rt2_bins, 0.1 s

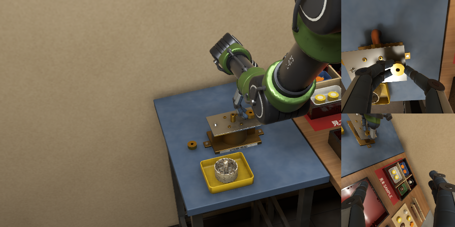R 583 69 311, 58 33 -75, 81 -11 58, 126, tips 0 -75 146, 12 74 147, -12 74 147. L 594 326 96, 0 3 -100, 10 -99 -3, 19, tips 0 19 145, 12 -16 146, -12 -17 147. Base. Camera -459 370 965, 76 15 -63, 10 -99 -11

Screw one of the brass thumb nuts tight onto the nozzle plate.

0 128 128 128 128 128 128 0 128 128 128 128 128 128 128 128 128 128 128 128 128 127 84 246 128 128 128 128 128 128 128 128 128 128 128 128
